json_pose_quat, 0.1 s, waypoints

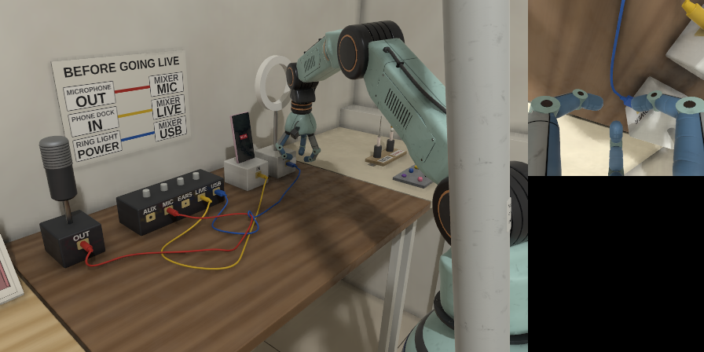R 563 -325 67, 7 -8 -99, 100 -4 7, 38, tips 0 -27 133, 24 16 132, -22 13 132. Base. Camera -166 620 493, 63 -68 -38, -73 -68 0
{"arm": {"position": [0.563, -0.325, 0.067], "rotation": [0.052, 0.723, 0.689, -0.003], "gripper": 0.038, "thumb": [0.000, -0.027, 0.133], "index": [0.024, 0.016, 0.132], "middle": [-0.022, 0.013, 0.132]}, "base": [0.000, 0.000, 0.000]}

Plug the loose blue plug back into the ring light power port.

{"arm": {"position": [0.517, -0.325, 0.103], "rotation": [0.025, 0.723, 0.690, 0.013], "gripper": 0.041, "thumb": [0.000, -0.028, 0.133], "index": [0.024, 0.015, 0.132], "middle": [-0.024, 0.014, 0.133]}, "base": [0.001, -0.001, 0.000]}
